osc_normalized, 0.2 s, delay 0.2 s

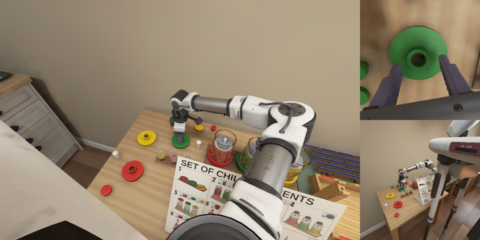R 654 284 56, 1 0 -100, -91 -41 -1, 53. Base. Camera 239 41 671, 59 35 -73, 51 -86 0

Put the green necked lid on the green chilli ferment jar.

[0.012, 0.002, -0.100, 0.000, 0.000, 0.000, 0.03, 0.000, 0.000, 0.000]
